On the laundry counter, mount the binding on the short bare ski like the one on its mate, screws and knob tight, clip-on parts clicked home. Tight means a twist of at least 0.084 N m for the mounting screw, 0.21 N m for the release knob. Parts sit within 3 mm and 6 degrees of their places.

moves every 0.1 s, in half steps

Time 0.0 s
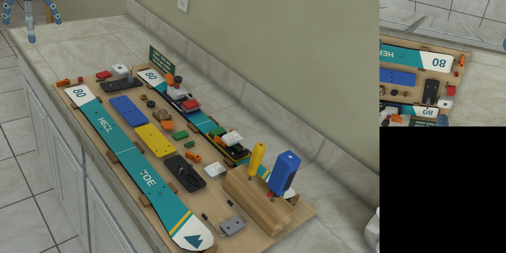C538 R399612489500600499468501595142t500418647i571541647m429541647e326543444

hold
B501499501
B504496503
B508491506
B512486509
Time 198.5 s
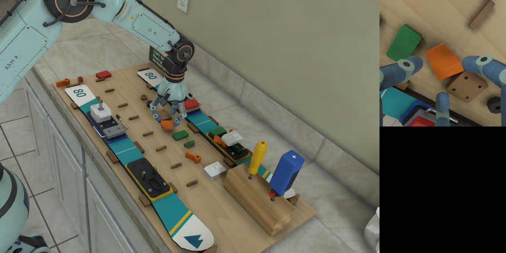C538 R505671478500600500431500573053t500465647i530517646m470517646e441567438

R500500500
hold
hold
R500508500
R500518503
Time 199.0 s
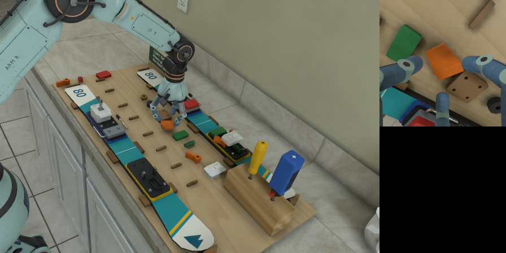C538 R505672478500600500431500573053t500465647i530517646m470517646e442567438

R500524503500498500500
R500524503
R500522503
R500518500
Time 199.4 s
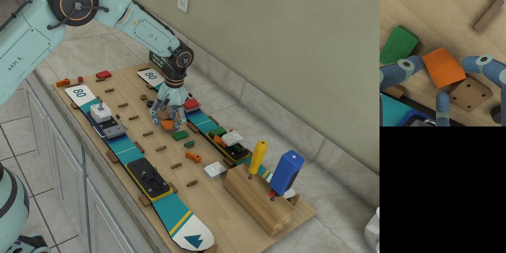C538 R505677479500600500431500572053t500465647i530517646m470517646e443569440

R500512500
R500506500
hold
Rt500506499i496498500m504498500
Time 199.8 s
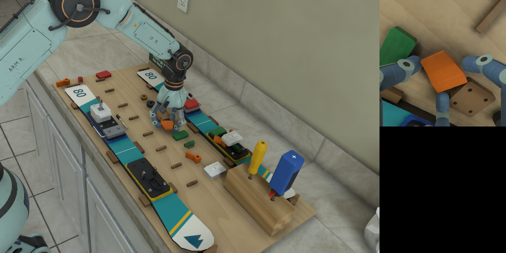C538 R505679479500600500431500572053t500465647i530517646m470517646e444570440

Rt500506499
Rt500505500i496498500
Rt500504500i496498500m504498500
Rt500499500i501500500
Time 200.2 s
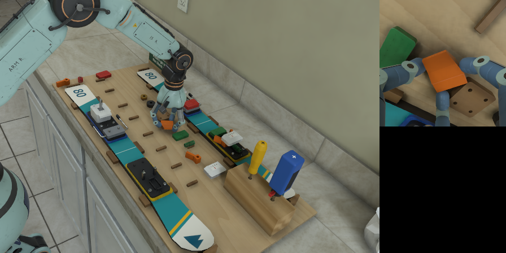C538 R505679479500600500431500572045t500470647i527515647m474515646e444570440

Rt500501500i499499500m501500500
Rt500504499i494496498m504498499
Rt500508498i490494497m508495497
Rt500509497i488493496m510494496
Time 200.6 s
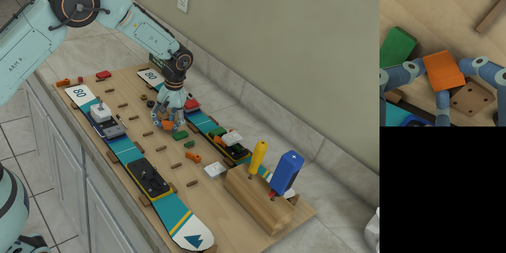C538 R505679479500600500431500572041t500472646i525515646m476514646e444570440

R500498500i490494496
R500492500m508496497
R500486500i491493496
R500480500i492493496
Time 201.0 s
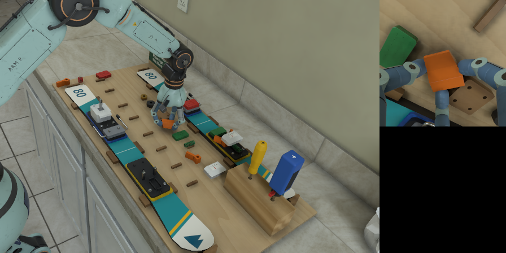C538 R505677479500600500431500572039t500472646i524515646m476513646e443569440

R500478500m509497497
R500480500
R500488500
hold
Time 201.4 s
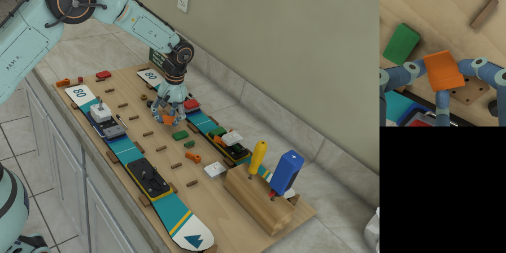C538 R505673479500600500431500572039t500472646i524515646m477513646e442568439

hold
hold
R494474500500516500500
R484444501500536500500
R466430503500558500500
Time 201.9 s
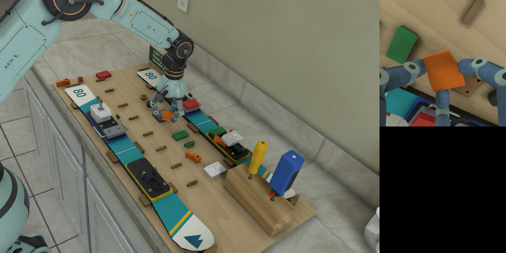C538 R504667479500600500441500581039t500472646i524515646m477513646e439565437

R449428503500574500500i492492496m508497497
R441436503500580500500
R438450503500582503500
R436462504500582503500
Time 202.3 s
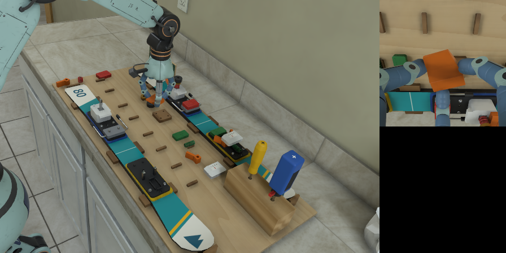C538 R492654479501600500495500600039t500472646i525514646m477513645e428555433

R438468503500582503500
R435472503500582503500
R435478503500582503500
R434482504499582501500
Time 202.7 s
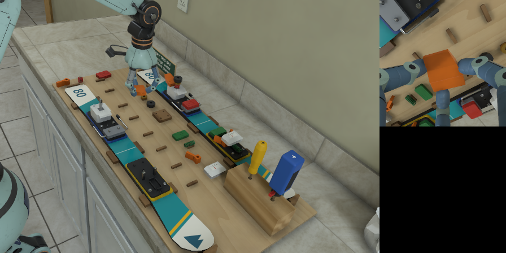C538 R477648480500600500554500584039t500472646i525514646m477513645e418549428

R432484505499580501500
R428486504500582503500
R426490503500582503500
R419494504500582503500
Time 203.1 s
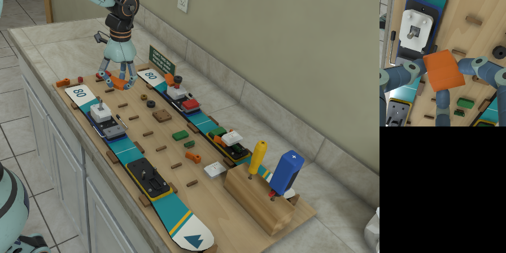C538 R462645481500600500593500537039t500472646i525514646m477513645e409545423

R414502504500580503500
R424524503499570501500
R441544503499554501500
R467554501501530501500
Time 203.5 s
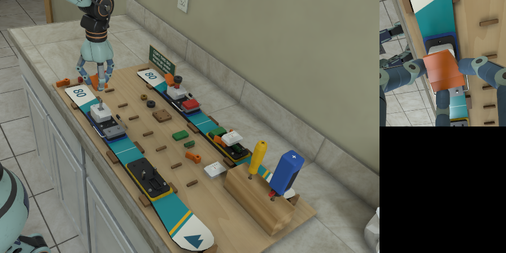C538 R445650481500600500599500487039t500472646i525514646m477513645e404543420

R489556500501510501500t500508497m506496498
R500552500
R501544501
R500526500
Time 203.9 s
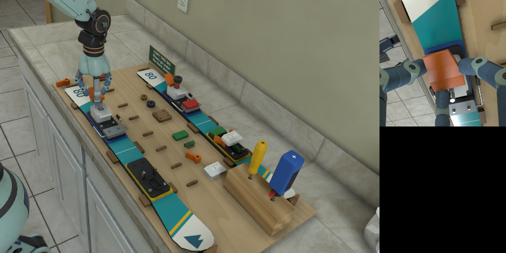C538 R444661481499600501598501483039t500472646i525514646m477513645e407545425

hold
hold
hold
R500504500
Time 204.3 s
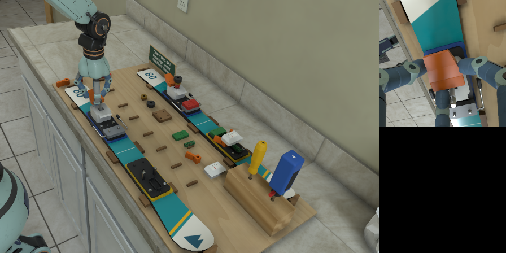C538 R444662481499600501599501483039t500472646i525514646m477513646e407545425

R501506499499502499500
R501508499
R500508500
R500508500
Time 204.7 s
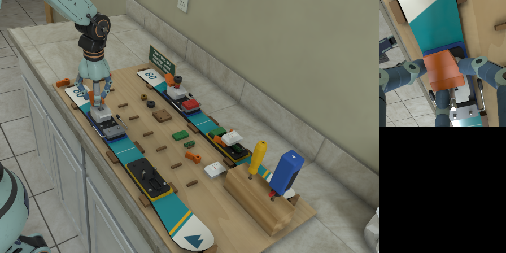C538 R444664481500600500598500482039t500472646i525514646m477513646e408546426

R500508500
hold
hold
hold
Rt500504499i496496499m504498499
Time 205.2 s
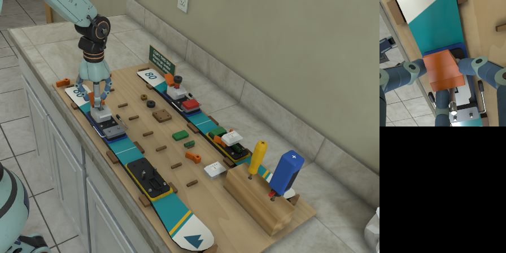C538 R444665481500600500598500482039t500472646i525514646m477513646e408546427

Rt500500499i499500500m501500500
Rt500498500i502501500m498501500
Rt500498500
hold
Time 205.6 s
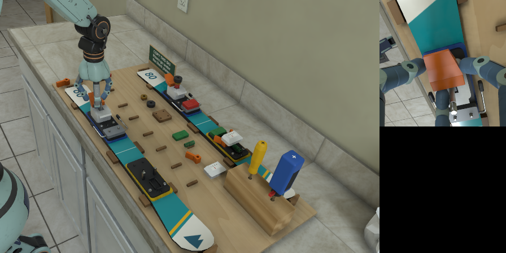C538 R444665481500600500598500482043t500470646i527515646m475514646e408546427

hold
R500494500
R500482500
R500474500
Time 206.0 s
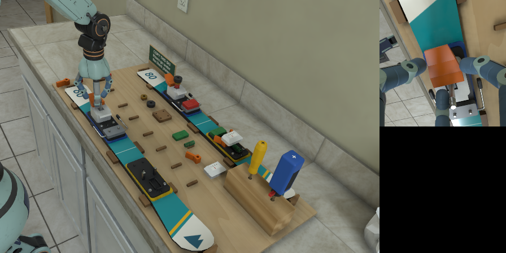C538 R444662481500600500598500482044t500470646i527515646m475514646e407545426

R500476500t500499500m499501500
R501482499504514504500t500511501i491495501m509495501
R506492497508542511500
R509498494508560517500t500512500i490495500m509495500
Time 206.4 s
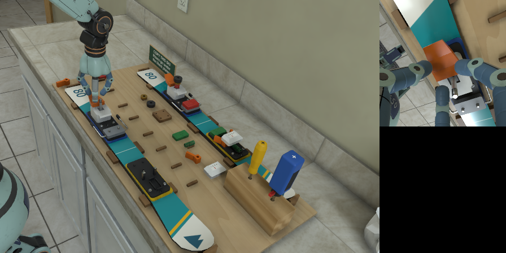C538 R445659481495600505592507463028t500479647i520511647m481510647e406544423

R509500494510566518500i495497500
R509498494511566520500t500505500i495497500m504498500
R507498493511566520500t500501500i499499500m501500500
R506500494508550514500t500512495i485492492m514492493
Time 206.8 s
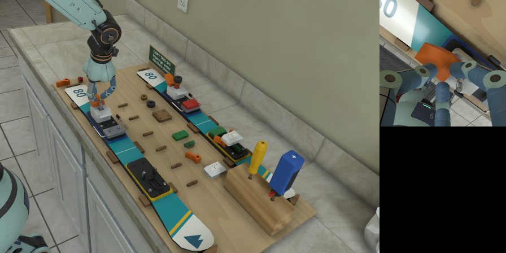C538 R446659480486597518562523425017t500484647i515509647m485508646e407544421

R503500497504524507500t500504500i495497500m504498500
R500500500501506501500
R500500500t500501500i498499500m502499500
Rt500518489i479488484m522487484
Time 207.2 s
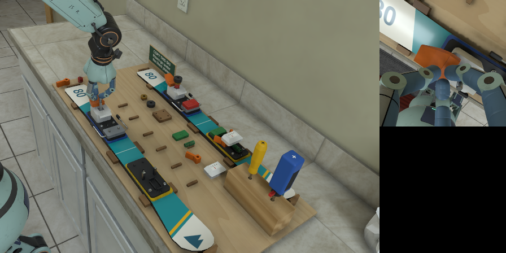C538 R446659480485597520557525422003t500490645i508505645m492505645e407544420

Rt500499501i501501501m499500501
R500506500
R500516500i504503503
R500524500
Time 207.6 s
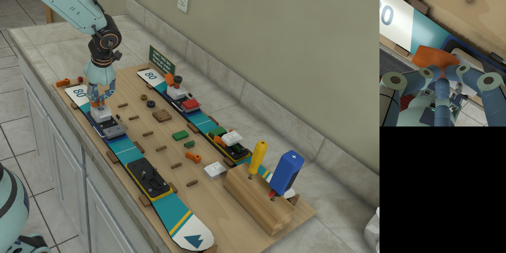C538 R446661480485597520557524422007t500488647i510506646m490505646e408544421

R500524500t500499500
R500522500
R497526500m500502501
R497530503i501503502m500504502
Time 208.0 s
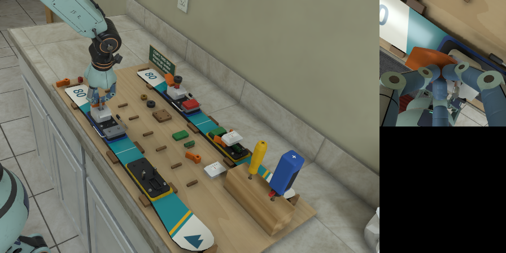C538 R447663479486597520557524422005t500488647i510502644m490501644e409545422

R497532503i501505503m499506503
R496532504i502506504m498507504
Rt500503499i500504502m501505502
R496526504t500507496i494501498m506501498
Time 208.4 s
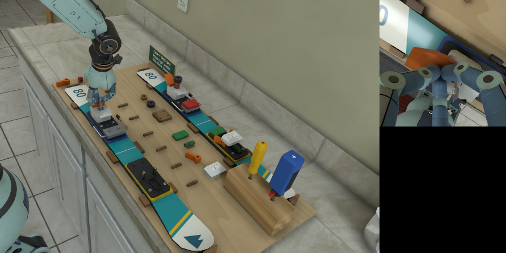C538 R447663479486597521557525422003t500488646i508501643m492501643e410545422

R496516504t500512494i489497495m511498495
R497502503t500512494i489497494m512497494
R499486501t500514493i486494491m515494491
R500480500
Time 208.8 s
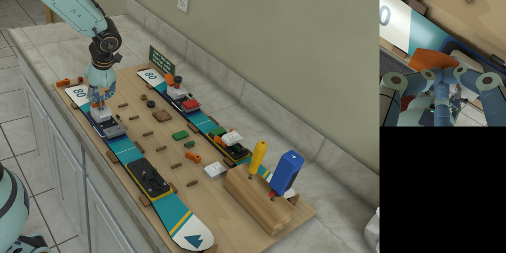C538 R446662480485597520557525422000t500493644i506503643m494502643e409545422

R499486499t500496502i505503504m495504504
Rm495504504
hold
hold
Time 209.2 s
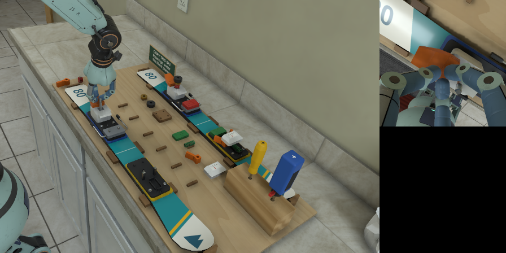C538 R446661480485597520557524422007t500489646i510505646m490506646e408544421

R490482521500492497500t500491500i508505500m492505500
R477468545499482496500i507505500
R462472578497470494500t500493500
R450486603497458492500
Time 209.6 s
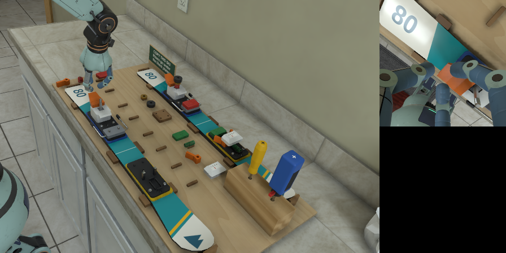C538 R440656492486598516571521432023t500480646i517510646m483510646e407545423

R444496614496448490500
R442502614496442490500
R442510614497442492500
R444520612497444494500
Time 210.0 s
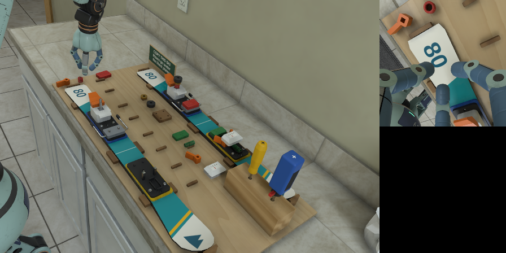C538 R428656517489599506594513467024t500480646i517510646m482510646e409551439

R447542606497450497500
R456560589499458499500
R470562555499474499500
R487554521501488499500
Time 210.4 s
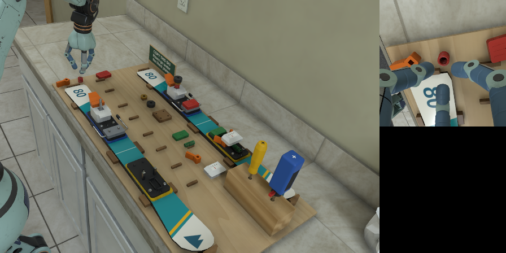C538 R420668533490599501599510493024t500480646i517510646m482510646e409562458

R497532503503496500500
hold
hold
hold
R500506500
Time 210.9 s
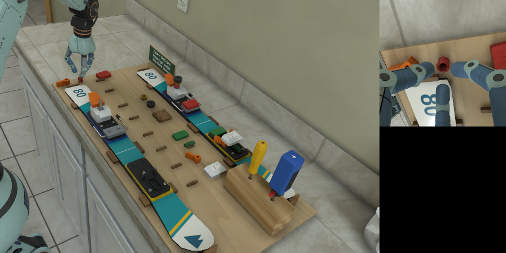C538 R419671533490599502599510494024t500480646i517510646m482510646e409563460

R500514500
R499520499
R499522499
R499520499
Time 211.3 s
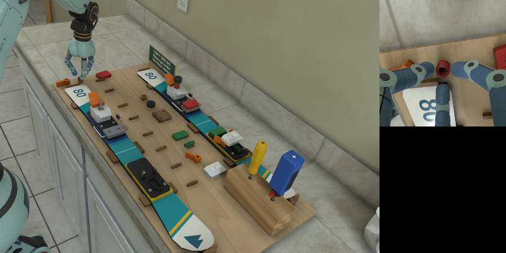C538 R419675533490599502599510494024t500480646i517510646m482510646e409565461

R499516499
R500510500
R500506500
hold
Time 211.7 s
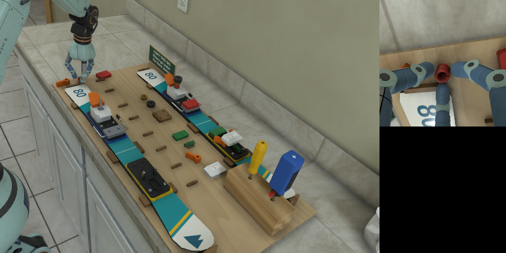C538 R419677532490599502599510494024t500480646i517510646m482510646e410565462

hold
Rt500504500i496498500m504498500
hold
Rt500504500i496498500
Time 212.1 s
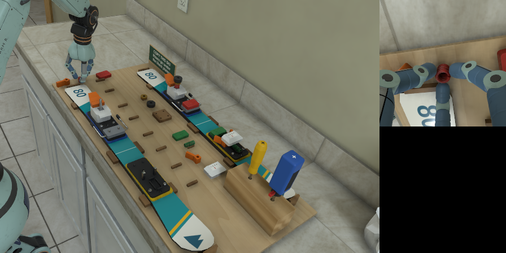C538 R419677532490599502599510494018t500483646i514509646m485509646e410565462

Rt500504500i496497500m504498500
Rt500502500i498499500m504498500
Ri499499499m501499499
Rt500504498i494497497m505497497
Rt500507496i490494494m508495495
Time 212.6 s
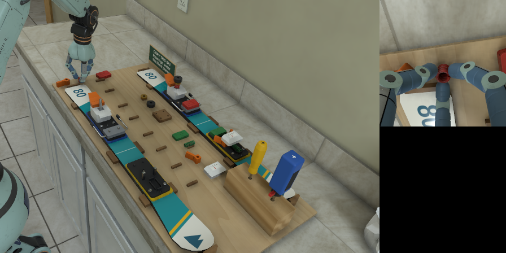C538 R419677532490599502599510494015t500484647i514508647m486508646e410565462

Rt500509495i489493493m510494494
R500496500t500508496i489493494
R500490500
R500484500
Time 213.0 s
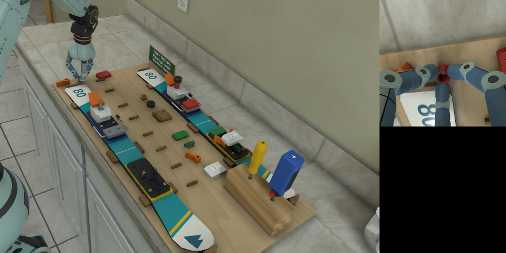C538 R419676532490599502599510494013t500486646i513508646m487507646e410565462

R500482500
R500480500
R500480500
hold
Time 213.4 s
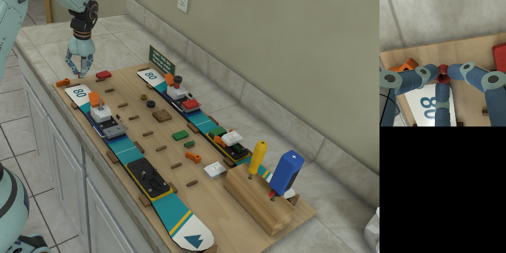C538 R419672532490599502599510494013t500486646i513508646m487507646e409563460

hold
R500500500
hold
R500494500
